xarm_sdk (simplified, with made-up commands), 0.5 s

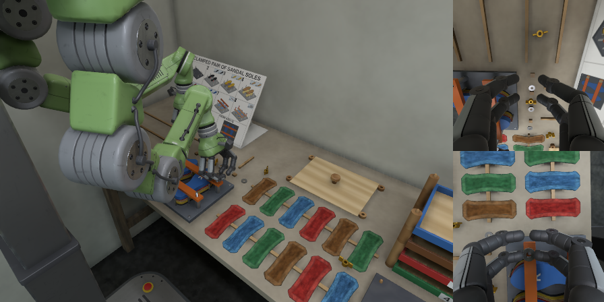R 374 -128 90, 0 -34 -94, -100 0 0, 6, tips 18 -13 128, 18 9 128, -18 15 130, -18 -16 130. L 471 133 124, 0 0 -100, 100 0 0, 29, tips 19 22 146, 18 -23 147, -18 -23 147, -18 23 146. Base. Camera -137 -621 709, 59 55 -59, 67 -74 -1
right.set_servo_cartesian([374.4, -127.9, 89.8, 179.9, -20.0, -89.7])
right.set_gripper_position(41)
right.move_thumb(18.1, -12.8, 128.2)
right.move_index(18.4, 9.4, 127.6)
right.move_middle(-18.4, 15.3, 130.1)
right.move_ring(-18.4, -15.8, 130.1)
left.set_servo_cartesian([470.5, 132.6, 124.4, 180.0, -0.2, 90.2])
left.set_gripper_position(197)
left.move_thumb(18.5, 22.4, 146.2)
left.move_index(18.4, -22.8, 146.5)
left.move_middle(-18.4, -22.7, 146.8)
left.move_ring(-18.4, 22.7, 146.5)
base.move(0.0, 0.0, 0.0)

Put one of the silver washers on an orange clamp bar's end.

right.set_servo_cartesian([373.1, -126.8, 86.4, 179.9, -19.9, -89.2])
right.set_gripper_position(37)
right.move_thumb(18.1, -13.3, 127.9)
right.move_index(18.4, 8.8, 127.3)
right.move_middle(-18.4, 8.8, 127.4)
right.move_ring(-18.4, -9.3, 127.1)
left.set_servo_cartesian([470.6, 132.7, 124.4, 180.0, -0.2, 90.2])
left.move_thumb(18.5, 22.5, 146.1)
left.move_index(18.4, -22.6, 146.5)
left.move_middle(-18.4, -22.6, 146.8)
left.move_ring(-18.4, 22.5, 146.4)
base.move(-0.1, 0.0, 0.0)
